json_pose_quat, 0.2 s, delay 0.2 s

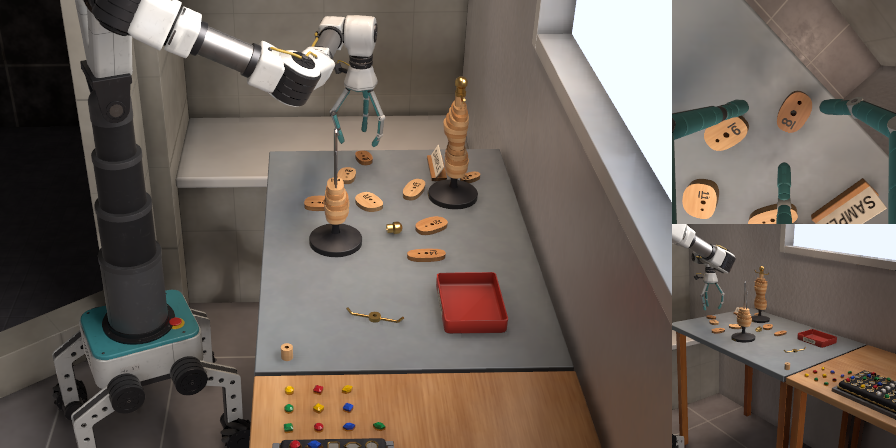R 625 -82 75, 0 0 -100, 99 -13 0, 85, tips 0 -49 200, 42 25 200, -42 25 200. Base. Camera -366 -2156 1285, 34 77 -54, 91 -41 0
{"arm": {"position": [0.625, -0.082, 0.075], "rotation": [0.002, 0.752, 0.659, -0.001], "gripper": 0.085, "thumb": [0.000, -0.049, 0.200], "index": [0.042, 0.025, 0.200], "middle": [-0.042, 0.025, 0.200]}, "base": [0.000, 0.000, 0.000]}

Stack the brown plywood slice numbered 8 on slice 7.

{"arm": {"position": [0.624, -0.074, 0.055], "rotation": [0.000, 0.749, 0.663, 0.000], "thumb": [0.000, -0.048, 0.199], "index": [0.042, 0.025, 0.199]}}
